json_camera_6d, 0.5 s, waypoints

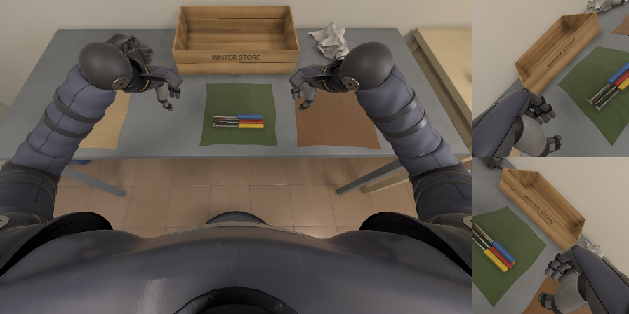R 181 -161 525, 0 41 91, -17 -90 40, 29, tips 14 25 125, 21 69 126, 4 69 126, -13 70 122, -27 71 110. L -180 -161 525, 0 41 91, -18 90 -40, 30, tips 15 -25 125, 21 -69 126, 4 -69 125, -12 -70 121, -28 -72 109. Base. Head 0 66. Camera 597, 0 -41 -91
{"right": {"position": [0.181, -0.161, 0.525], "rotation": [-0.985, 0.159, -0.068, -0.173, -0.900, 0.401], "gripper": 0.029, "thumb": [0.014, 0.025, 0.125], "index": [0.021, 0.069, 0.126], "middle": [0.004, 0.069, 0.126], "ring": [-0.013, 0.070, 0.122], "little": [-0.027, 0.071, 0.110]}, "left": {"position": [-0.180, -0.161, 0.525], "rotation": [0.984, 0.162, -0.074, -0.178, 0.900, -0.399], "gripper": 0.030, "thumb": [0.015, -0.025, 0.125], "index": [0.021, -0.069, 0.126], "middle": [0.004, -0.069, 0.125], "ring": [-0.012, -0.070, 0.121], "little": [-0.028, -0.072, 0.109]}, "base": [0.000, 0.000, 0.000], "head": [0.001, 1.150]}

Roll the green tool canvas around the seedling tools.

{"right": {"position": [0.170, -0.148, 0.540], "rotation": [-0.985, 0.159, -0.068, -0.173, -0.899, 0.401], "gripper": 0.029, "thumb": [0.015, 0.025, 0.125], "index": [0.021, 0.069, 0.126], "middle": [0.004, 0.069, 0.125], "ring": [-0.013, 0.069, 0.122], "little": [-0.027, 0.071, 0.110]}, "left": {"position": [-0.166, -0.150, 0.541], "rotation": [0.984, 0.162, -0.074, -0.178, 0.900, -0.399], "gripper": 0.030, "thumb": [0.015, -0.024, 0.125], "index": [0.021, -0.068, 0.126], "middle": [0.004, -0.068, 0.125], "ring": [-0.012, -0.069, 0.121], "little": [-0.028, -0.071, 0.109]}, "base": [0.000, 0.000, 0.000], "head": [0.000, 1.150]}
